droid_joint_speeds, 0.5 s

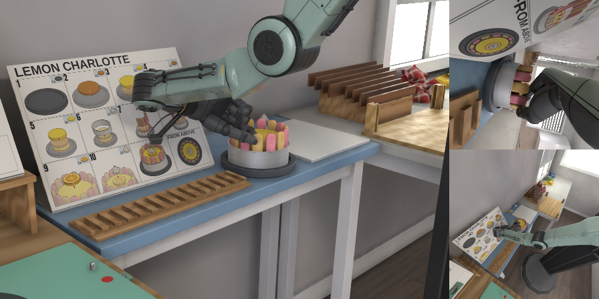R joints 53 30 44 -63 -107 48, 183 -459 93, -78 40 -49, -50 -86 10, 1, tips 20 41 149, 22 67 150, 9 53 78, -14 51 69. Torso joints 778. Base. Camera 589 749 486, -26 -91 -32, -96 27 2

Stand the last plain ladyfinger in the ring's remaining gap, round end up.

[0.00, 0.00, 0.00, 0.00, 0.00, 0.00, 0.95, -0.001, -0.013, 0.002, -0.001, 0.013, 0.002, 0.000, 0.001, -0.002, 0.000, 0.002, -0.002, 0.000, 0.000, 0.000, 0.000]
